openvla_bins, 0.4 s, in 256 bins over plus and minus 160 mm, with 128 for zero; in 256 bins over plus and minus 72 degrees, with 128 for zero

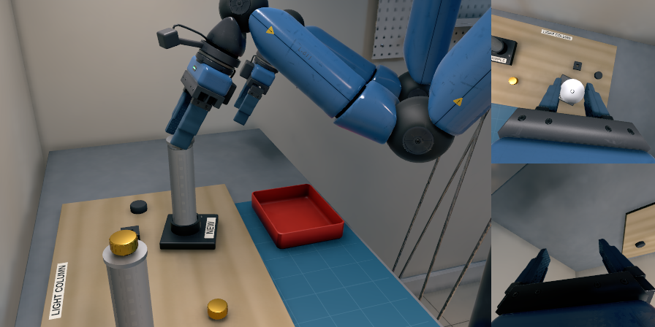R -11 -127 1105, -47 80 37, 1 43 -90, 94. L -109 -48 747, -48 85 24, -30 -41 86, 44. Base. Camera 484, 0 -90 -43

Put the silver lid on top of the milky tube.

128 128 128 128 128 128 255 128 134 131 128 128 128 105 128 128 128
